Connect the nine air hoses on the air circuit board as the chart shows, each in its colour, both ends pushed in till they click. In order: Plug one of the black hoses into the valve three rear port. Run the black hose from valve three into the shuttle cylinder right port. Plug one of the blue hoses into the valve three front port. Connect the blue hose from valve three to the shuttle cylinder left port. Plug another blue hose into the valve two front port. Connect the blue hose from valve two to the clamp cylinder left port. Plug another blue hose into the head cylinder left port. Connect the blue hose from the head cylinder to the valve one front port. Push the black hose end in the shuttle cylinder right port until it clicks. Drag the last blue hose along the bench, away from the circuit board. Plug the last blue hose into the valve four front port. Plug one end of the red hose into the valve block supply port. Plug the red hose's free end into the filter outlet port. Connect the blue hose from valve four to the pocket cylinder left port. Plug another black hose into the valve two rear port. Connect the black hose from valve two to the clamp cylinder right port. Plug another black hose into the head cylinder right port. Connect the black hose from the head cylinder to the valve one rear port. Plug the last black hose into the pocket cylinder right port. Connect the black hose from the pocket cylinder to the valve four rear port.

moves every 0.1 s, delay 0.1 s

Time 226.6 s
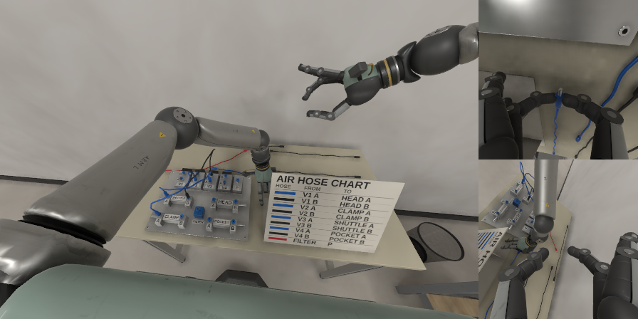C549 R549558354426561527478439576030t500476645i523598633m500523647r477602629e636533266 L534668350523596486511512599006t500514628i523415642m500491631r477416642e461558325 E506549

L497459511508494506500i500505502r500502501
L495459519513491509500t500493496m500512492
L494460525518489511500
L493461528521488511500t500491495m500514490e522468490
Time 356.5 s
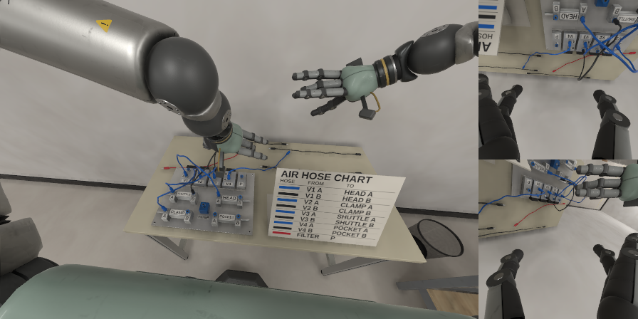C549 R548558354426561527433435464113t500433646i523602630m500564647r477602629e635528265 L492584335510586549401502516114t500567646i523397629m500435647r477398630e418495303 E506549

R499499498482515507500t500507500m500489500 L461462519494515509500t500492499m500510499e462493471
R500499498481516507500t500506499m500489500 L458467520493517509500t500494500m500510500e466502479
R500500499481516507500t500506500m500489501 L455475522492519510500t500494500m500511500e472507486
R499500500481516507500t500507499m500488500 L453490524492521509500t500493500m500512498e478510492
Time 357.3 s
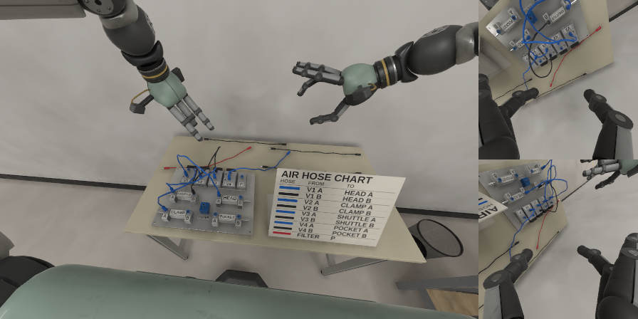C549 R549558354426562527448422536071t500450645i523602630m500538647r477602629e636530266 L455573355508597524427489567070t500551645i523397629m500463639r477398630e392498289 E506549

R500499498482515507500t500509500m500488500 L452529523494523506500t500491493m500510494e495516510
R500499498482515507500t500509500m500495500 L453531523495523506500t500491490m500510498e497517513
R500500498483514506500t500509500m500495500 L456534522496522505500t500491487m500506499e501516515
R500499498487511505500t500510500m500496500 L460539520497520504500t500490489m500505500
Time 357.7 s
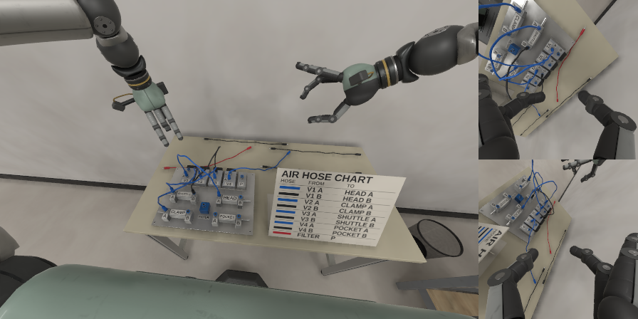C549 R549558354426561527468432566050t500459645i523602630m500527647r477602629e636532266 L434586365507599513454492589047t500540638i523397629m500475631r477398630e389506292 E506549

R500499498492507503500t500512500 L464545517497517504500t500490493m500505500
R500499498496504502500t500512500 L469548515498515503500t500492497e500530520
Rt500504499i500501499m500493498r500500501 L473549514499514503500t500493499e498537520
Rt500501500m500499500 L473552512499513503500t500494500e500537519
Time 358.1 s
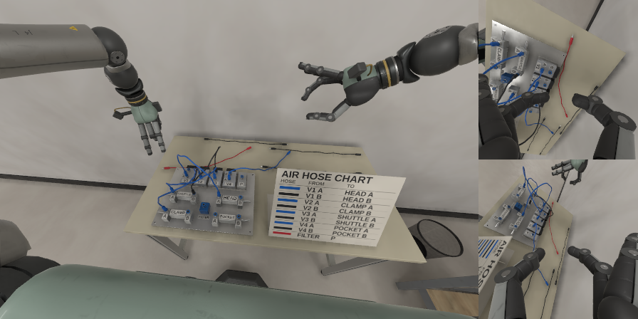C549 R549558354426561528478439576035t500471645i523602630m500523647r477602629e636532266 L419606373505600506479495598031t500529628i523397629m500480631r477398630e389515299 E506549

Rt500502500m500501500 L475552511499513502500t500494501e503535518
Rt500503499m500498499 L477552511498513502500e506537518
Rt500511497i500499501m500487495r500498501 L477552511498512502500t500496500e509541519
Rt500502500i500502498m500502500r500502498 L479552510499511502500t500500499i500501501m500503499e511539517
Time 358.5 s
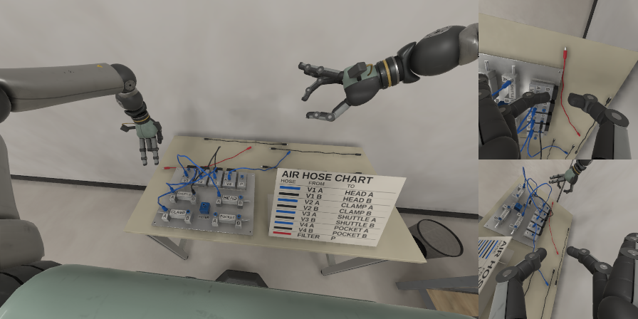C549 R549558354426561528478439576030t500473645i523601631m500520646r477601631e637533266 L409629378503600502498498600025t500523629i523397629m500481631r477398630e390530306 E506549

Rt500501501r500503497 L481551508500510502500i500499500m500501500e513537515
Rr500504496 L486545506500507502500t500501500e514534513
Rt500500501r500504496 L491538503500504501500t500498500m500499500e513531510
Rm500501501 L496528501i500501501e511522507
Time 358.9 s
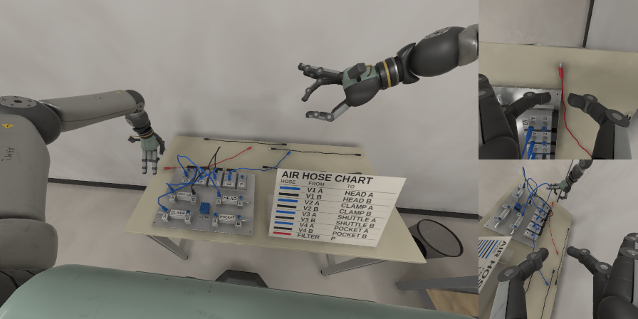C549 R549559354426561528478439576030t500475645i523601631m500522646r477599632e637532266 L401651382500600500511500599023t500523629i523397629m500482630r477398630e394546312 E506549

Ri500503497 L499518499501501501500i500500499m500499500
L501508499
hold
R500499499 Li500496497
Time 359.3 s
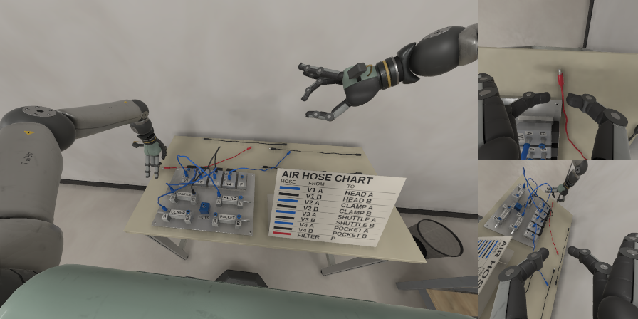C549 R549558354426561528478439576030t500476645i523601631m500523647r477599633e637533266 L401658382500600500513500599022t500521629i523400632m500481630r477398630e396553314 E506549

L500499498i500496496
hold
Li500499499
hold
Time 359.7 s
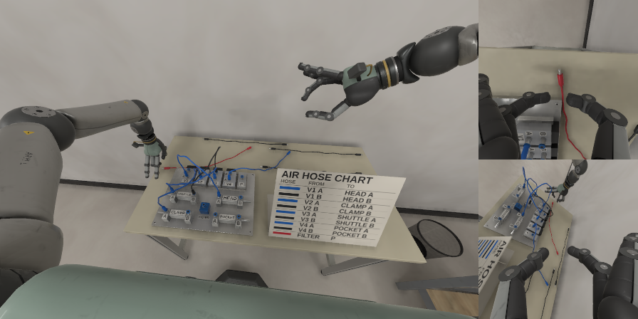C549 R549558354426561528478439576030t500476645i523601631m500523647r477599633e637533266 L401658382500600500513500599022t500521629i523397629m500481630r477398630e396553314 E506549

R501499498 L501499499
hold
L501499498
hold
hold
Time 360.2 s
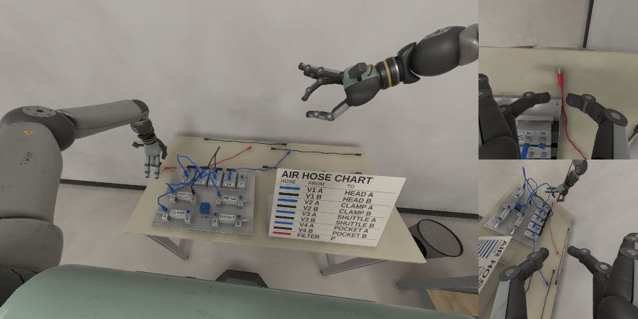C549 R549558354426561528478439576030t500476645i523601631m500523647r477599633e637533266 L401658382500600500513500599022t500521629i523397629m500481630r477398630e396553314 E506549

L499504499500497500500
L499510499500494500500
R501500499 L499518500500491500500
L498523501500489500500
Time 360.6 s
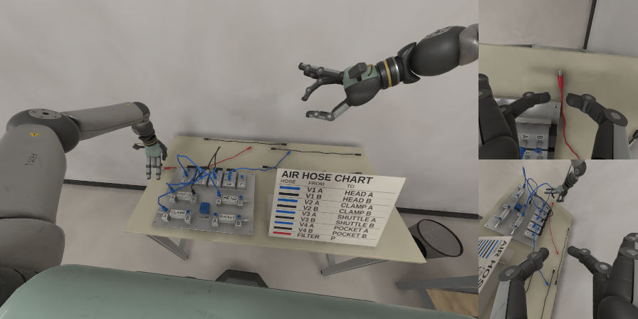C549 R549558354426561528478439576030t500476645i523601631m500523647r477599633e637533266 L401662382500600500507500600022t500521629i523397629m500481630r477398630e397554314 E506549

L498523500500490500500
L499520499501493500500
L499517498501496500500
L499513498
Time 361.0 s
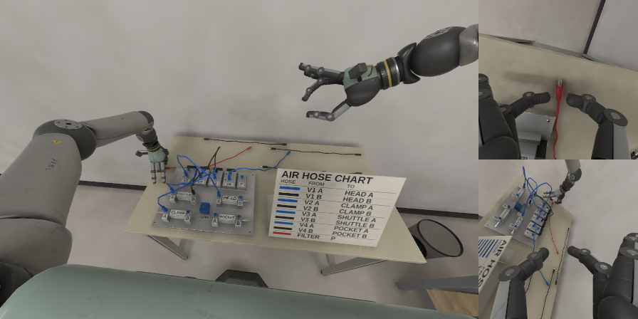C549 R549559354426561528478439576030t500476645i523601631m500523647r477599633e637533265 L400672383500600500494500600022t500521629i523397629m500481630r477398630e401562316 E506549

L500508499
L500506498
L500503499
hold
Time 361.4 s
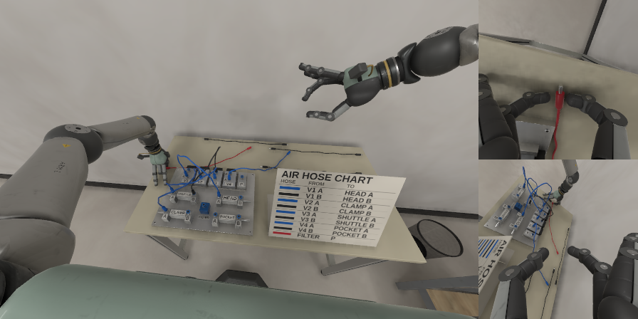C549 R549559354426561528478439576030t500476645i523601631m500523647r477599633e637533265 L400676383500600500493500600022t500521629i523397629m500481630r477398630e403565316 E506549

R499499498
Lt500498500m500501500
Lt500495500m500505500
hold
Lt500496500m500505500
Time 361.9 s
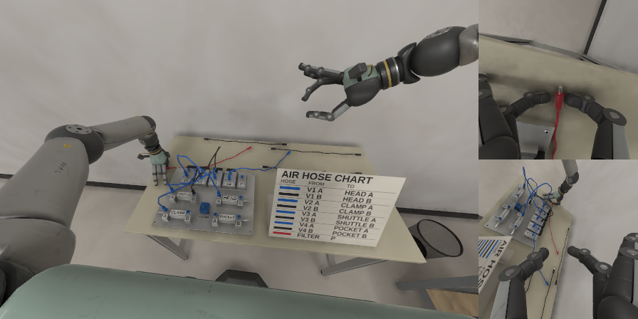C549 R549558354426561528478439576030t500476645i523601631m500523647r477599633e637533266 L400676383500600500493500600017t500518629i523397629m500483630r477398630e403566316 E506549

Lt500497500m500505500
Lt500497500m500505500
Lt500497500m500505500
Lt500499499m500504498
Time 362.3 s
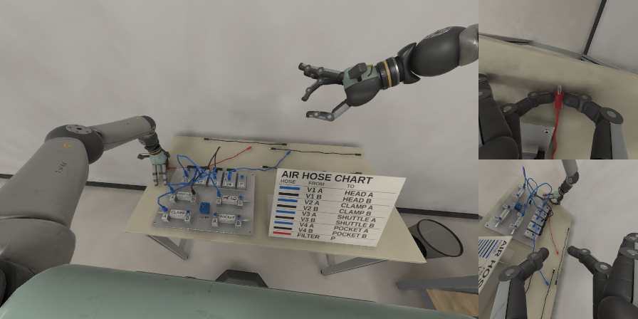C549 R549559354426561528478439576030t500476645i523601631m500523647r477599633e637533266 L400676383500600500493500600010t500515629i523397629m500488631r477398630e403566316 E506549

Lt500493495i500505504m500513492r500502502
Lt500488491i500506505m500520485r500505504
Lt500486490i500506505m500522484r500508507
Lt500485491i500506505m500522485
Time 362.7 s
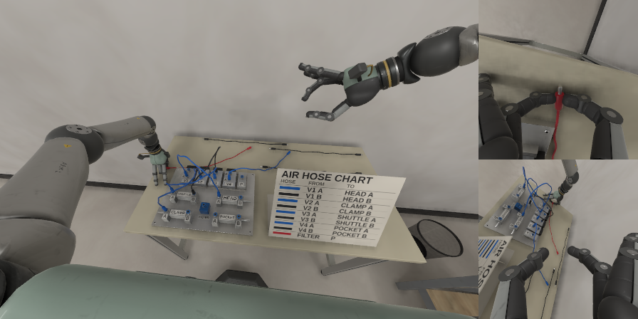C549 R549559354426561528478439576030t500476645i523601631m500523647r477599633e637533266 L400676383500600500493500600006t500514628i523400631m500490629r477400631e403566316 E506549

L500498499i500506505
L500496499i500506505r500506505
L500491499i500506505r500507505
L500485499i500507505r500507505
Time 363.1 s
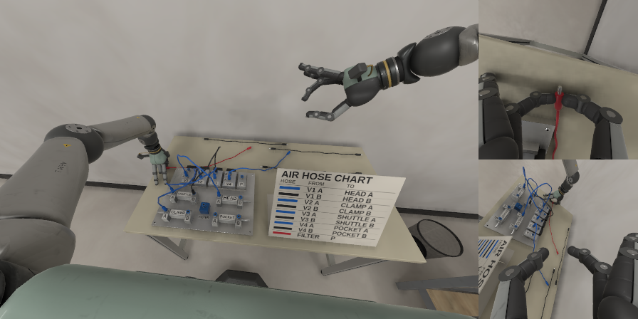C549 R549559354426561528478439576030t500476645i523601631m500523647r477599633e637533266 L400675383500600500493500600005t500513628i523405636m500490629r477405636e403565317 E506549

L501475499
L503466499
L508459502501499501500i500503502
L515457505501498502500
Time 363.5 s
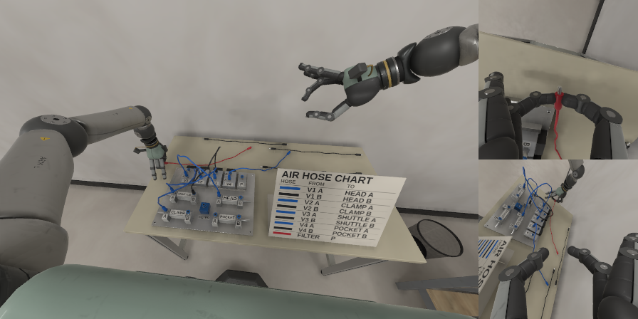C549 R549558354426561528478439576030t500476645i523601631m500523647r477599633e637533265 L401663383500600501493499600005t500513628i523411640m500490629r477413641e399558315 E506549

L524455510502498504500
L531455514503498505500
L536453516505497505500
L536454515506496506500
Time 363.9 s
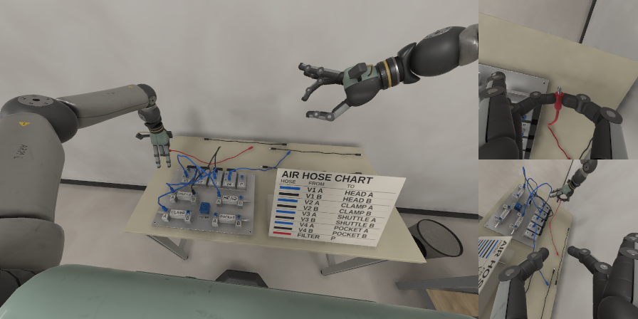C549 R549559354426561528478439576030t500476645i523601631m500523647r477599633e637533266 L412644389494600505490494599005t500513628i523413641m500490629r477413642e400548316 E506549

L538454514507497506500e525475509
L539455513508497506500e527471507
L540457510510497506500e524471504
L542458507512498505500e521474503
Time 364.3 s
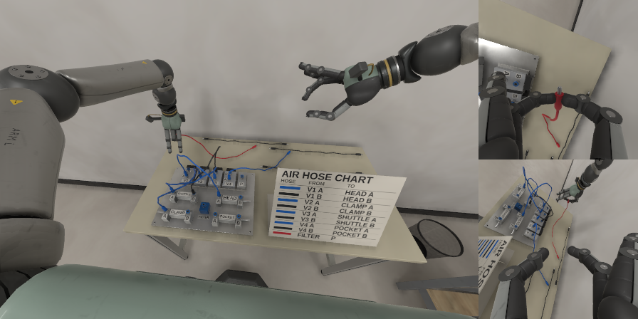C549 R549558354426561528478439576030t500476645i523601631m500523647r477599633e637533265 L428624396484597516486482597005t500513628i523413641m500490629r477413642e408536319 E506549

L544460503514498505500e520473500
L546461499515498504500e521472498
R498499501498500500500 L548462496517499503500e520475498
R496498504495501500500 L549463494519499502500
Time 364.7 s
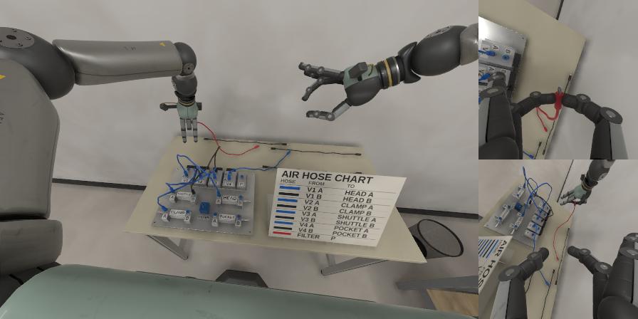C549 R549558354426561528478439576030t500476645i523601631m500523647r477599633e637533265 L447607398477591536485461591005t500513628i523413641m500490629r477413642e415523318 E506549

R492499509489504501500 L549464494521500501500
R488499514484506502500 L547465495521502500500e526476495
R484499520479508502500 L548465494522503497500e527473493
R483499522477509501500 L547468490522504496500
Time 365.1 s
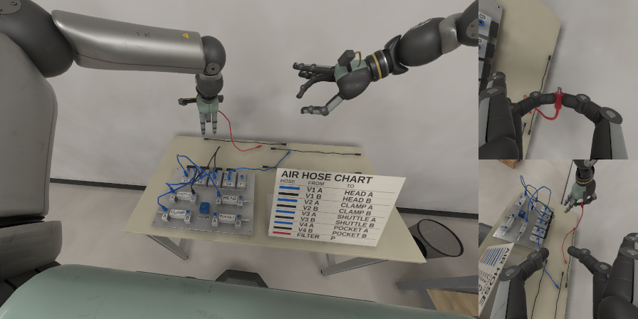C549 R546558358426564521483451586030t500476645i523601631m500523647r477599633e632530273 L466593396476577559487437577005t500513628i523413641m500490629r477413642e424513317 E506549

R481498523476510501500 L548473485522506494500
R481498522476510502500 L547477480522508492500
R481498522476511501500 L546483474522510491500
R481499523477511501500 L546488470521511490500e530490495
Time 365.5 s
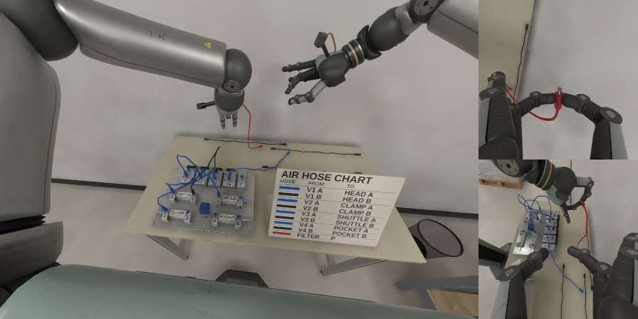C549 R538558369426567506499489599030t500476645i523601631m500523647r477599633e617524289 L490580390490552585485415551005t500513628i523413641m500490629r477413642e432507314 E506549

R481500521479510501500 L542492470518511490500e535487493
R481503517481509500500 L536494472515511491500e531495496
R478507512486507500500 L527497477511509493500
R476513507492505500500 L516499485507506495500
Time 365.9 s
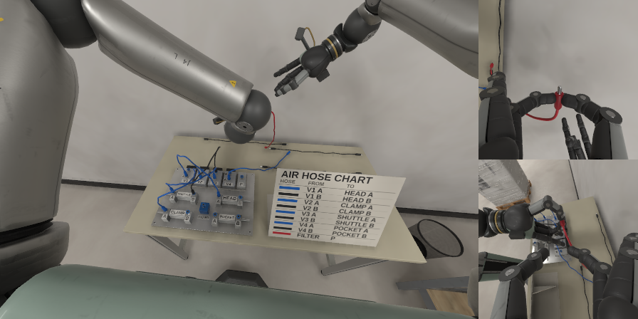C549 R530559377426567496512520597030t500476645i523601631m500523647r477599633e596519302 L508577378511530595479407531005t500513628i523413641m500490630r477413642e445503312 E506549

R477517501 L506499493503503497500
R478518498 L502499497
R484513497500500500500 L500499498t500487492m500523484
R490507497
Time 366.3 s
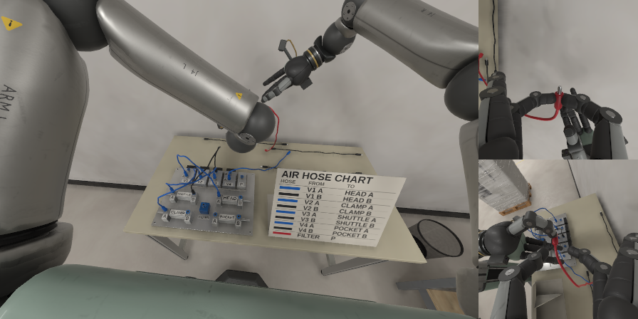C549 R521567378426567494515525596030t500476645i523601631m500523647r477599633e592525306 L511576376516525596477407528005t500513628i523413641m500490630r477413641e449503312 E506549

R494503497
hold
hold
hold
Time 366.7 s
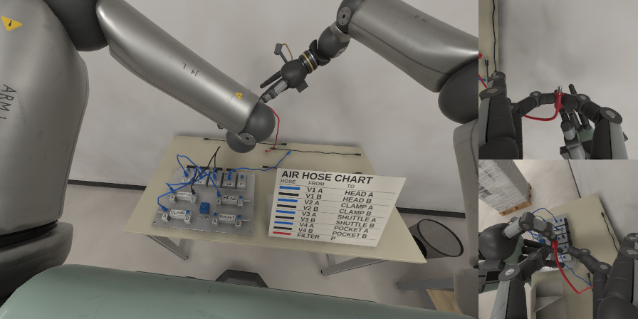C549 R519568378426567494515525596030t500476645i523601631m500523647r477599633e592527307 L511577376515525595477407528005t500513628i523413641m500490630r477413641e449503313 E506549

hold
hold
L498499498
R498500497
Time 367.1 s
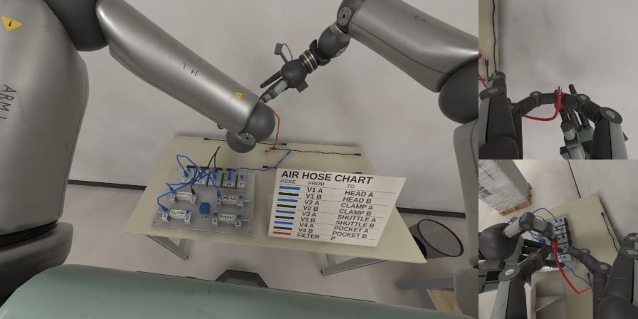C549 R519568378426566494515525596030t500476645i523601631m500523647r477599633e592527307 L511577376515525595477407528005t500513628i523413641m500490630r477413641e449503313 E506549

hold
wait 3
R499499498
R498501497
R495503495
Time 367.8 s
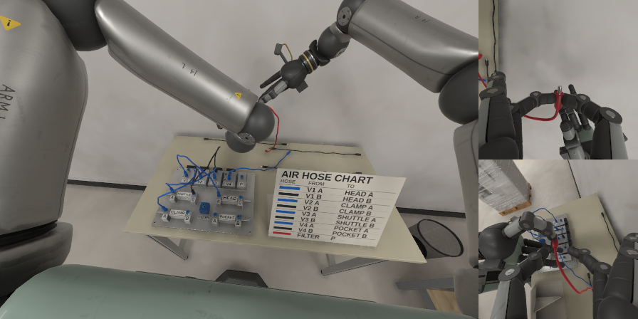C549 R519568378426566494515525596030t500476645i523601631m500523647r477599633e592527306 L511576376515525595477407528005t500513628i523413641m500490630r477413641e449503313 E506549

R491506494
R489508495
R490508496
R492505497
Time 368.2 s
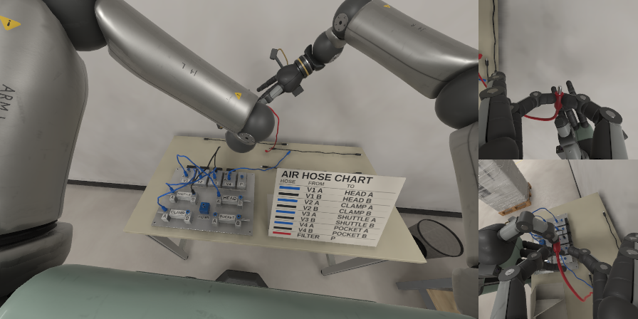C549 R516571377426567494515525596030t500476645i523601631m500523647r477599633e593530307 L511576376515525595477407528005t500513628i523413641m500490630r477413641e449503313 E506549

R495504497
hold
hold
hold
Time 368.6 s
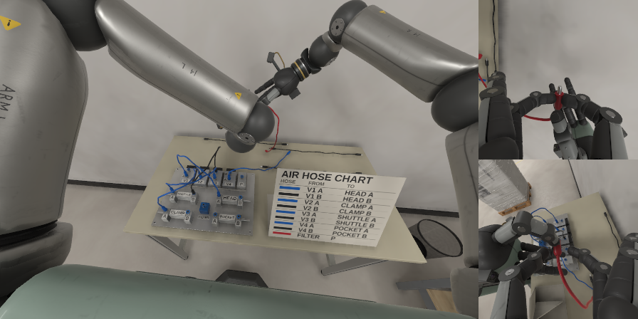C549 R514573376426566494515525596030t500476645i523601631m500523647r477599633e593531307 L511576376515525595477407528005t500513628i523413641m500490630r477413641e449503313 E506549

Rt500504500i500502498m500496500
Rt500505500m500494500
Rt500506500
Rt500505500m500494500
Rt500505500m500494500
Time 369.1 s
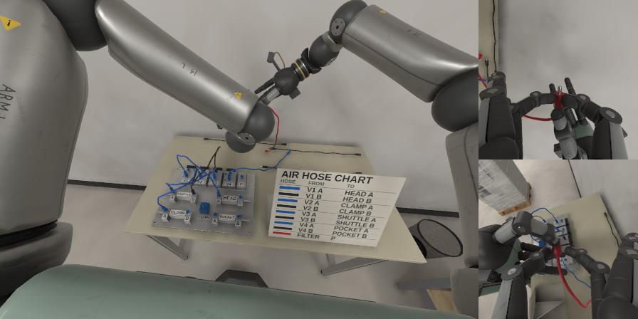C549 R514572376425566494515525596020t500480645i523600632m500518647r477599633e593531307 L511576376515525595477407528005t500513628i523413641m500490630r477413641e449503313 E506549

Rt500505500m500494500 Lm500523482
Rt500505500m500494500
Rt500505500m500494500
Rt500502499m500498499
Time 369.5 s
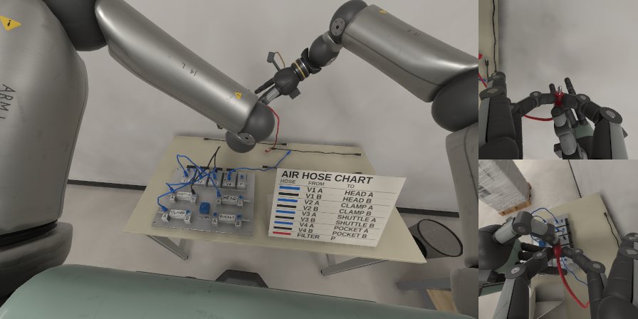C549 R514572376425566494515525596010t500485646i523600632m500512648r477599633e593531307 L511576376515525595477407528005t500513628i523413641m500490630r477413641e449503313 E506549

Rt500507497i500501499m500489495r500502498
Rt500513494i500498502m500479489r500499501
Rt500517492i500495504m500474486r500496503
Ri500493505m500475487r500495504
Rt500517492i500493505r500494504
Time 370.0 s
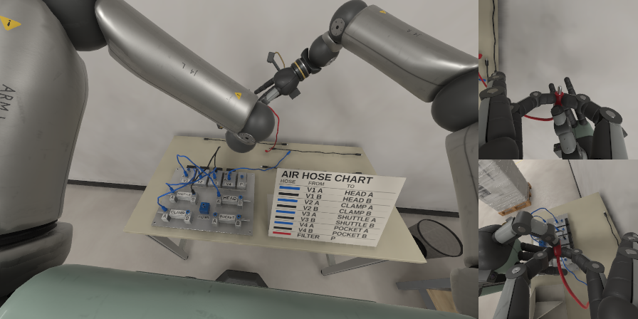C549 R514573376426566494515525596007t500486645i523598634m500510646r477597634e593531307 L511576376515525595477407528005t500513628i523413641m500490630r477413641e449503313 E506549

Ri500493505r500494504
Ri500493504
Ri500494504r500494504
Lt500493496m500513492r500499499
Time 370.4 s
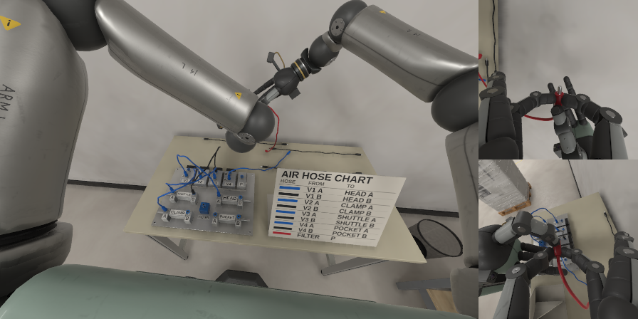C549 R514573376426566494515525596007t500486645i523589640m500510646r477590639e593531307 L511576376515525595477407528005t500513628i523413641m500490630r477413641e449503313 E506549

Ri500495503r500495503 Lt500499500m500501500r500499500
Ri500497501r500498501 Lt500501500m500500501
Lm500499500r500499499
Ri500499500m500475487r500499501 Lt500501499
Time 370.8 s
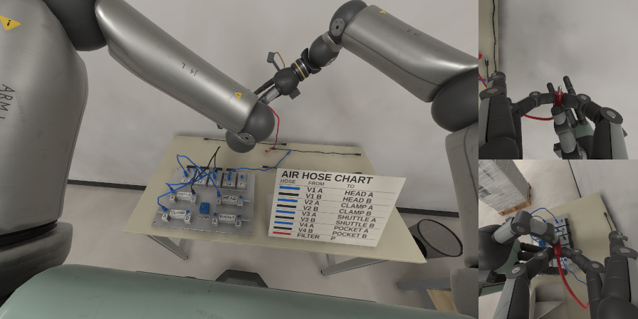C549 R514573376426566494515525596007t500486644i523583643m500510646r477584643e593531307 L511576376515525595477407528007t500514628i523413641m500489631r477414642e449503313 E506549

Ri500496502r500498501 Lt500501499m500499499
Lt500505500i500499499m500495499r500498499
Ri500496502r500502499 Lt500509501i500492494m500490500r500492495
Rt500516493r500500499 Lt500513500i500491494m500488500r500488492
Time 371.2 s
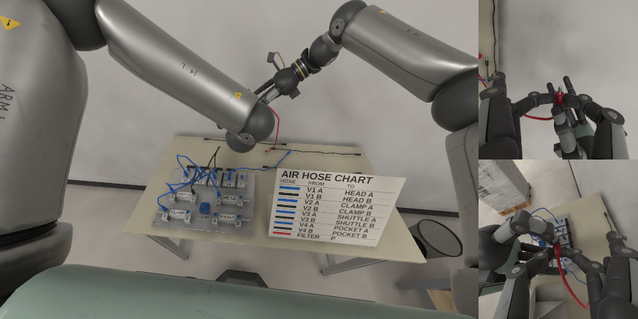C549 R514573376425566494515525596007t500486644i523580644m500510646r477583644e593531307 L511576376515525595477407528011t500516628i523413641m500487630r477413641e449503313 E506549

Lt500508501i500489492m500492501r500489491
Ri500499500r500501499 Lt500503500i500491492r500492493
Rr500497501 Li500493494r500493494
Rr500495502 Lr500493494
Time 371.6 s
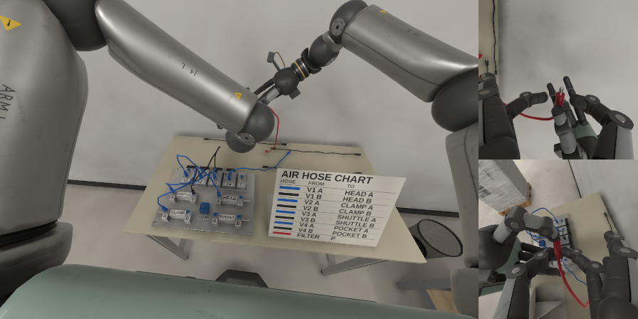C549 R514572376425566494515525596007t500486644i523578645m500510646r477583643e593531307 L511576376515525595477407528031t500526628i523403634m500477630r477404635e449503313 E506549

Rr500495502 Lt500499501
Rr500496502 Li500499499r500497497
hold
L499500498
